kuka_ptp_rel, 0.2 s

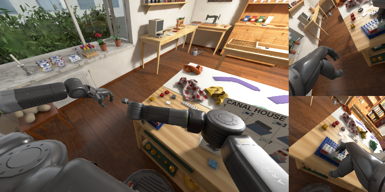R joints 78 -15 -98 83 -138 102 -64, 401 162 69, 1 0 -100, 95 -31 1, 77, tips 15 1 124, 24 93 126, 7 93 125, -10 40 66, -22 39 60. L joints 65 102 -77 124 71 -40 26, 360 430 131, 0 0 -100, -100 9 0, 42, tips 15 -18 124, 24 -75 125, 7 -75 126, -10 -41 66, -21 -39 60. Torso joints 280. Base. Head 25 42. Camera 90 38 593, 64 31 -70, 42 -91 -2

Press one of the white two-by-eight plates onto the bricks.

R: PTP_REL {A1 0.64, A2 0.16, A3 1.47, A4 1.25, A5 -0.51, A6 1.82, A7 -0.82}
R: GRIP(76.5)
R: SET_middle({middle_x 0.5, middle_y 0.0, middle_z 1.1})
L: PTP_REL {A1 -0.01, A2 0.14, A3 -0.07, A4 0.28, A5 -0.28, A6 0.04, A7 0.28}
